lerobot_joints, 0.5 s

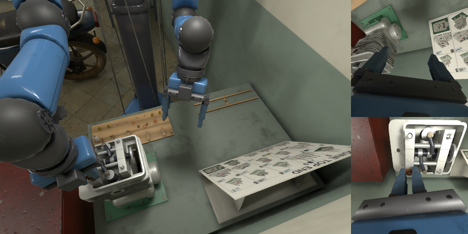R joints -11 46 58 0 -106 -10, 666 -103 304, -3 -1 -100, -36 93 0, 16. L joints -7 5 115 7 -95 -14, 528 138 276, 39 -17 -90, 39 92 0, 94. Torso joints 817. Base. Camera 803 72 714, -54 9 -84, 15 99 1
{"right_j1.pos": -10.9, "right_j2.pos": 45.8, "right_j3.pos": 58.3, "right_j4.pos": -0.2, "right_j5.pos": -106.0, "right_j6.pos": -9.9, "right_grip.pos": 17, "left_j1.pos": -6.5, "left_j2.pos": 4.8, "left_j3.pos": 114.6, "left_j4.pos": 6.9, "left_j5.pos": -95.1, "left_j6.pos": -14.2, "left_grip.pos": 100, "t1.pos": 816.6, "forward.pos": 0.0, "left.pos": 0.0, "turn_left.pos": 0.0}

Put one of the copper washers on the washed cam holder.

{"right_j1.pos": -10.9, "right_j2.pos": 45.6, "right_j3.pos": 56.8, "right_j4.pos": -0.2, "right_j5.pos": -104.1, "right_j6.pos": -9.9, "right_grip.pos": 33, "left_j1.pos": -6.6, "left_j2.pos": 4.9, "left_j3.pos": 114.6, "left_j4.pos": 6.9, "left_j5.pos": -95.1, "left_j6.pos": -14.2, "left_grip.pos": 100, "t1.pos": 816.6, "forward.pos": 0.0, "left.pos": -0.1, "turn_left.pos": 0.0}
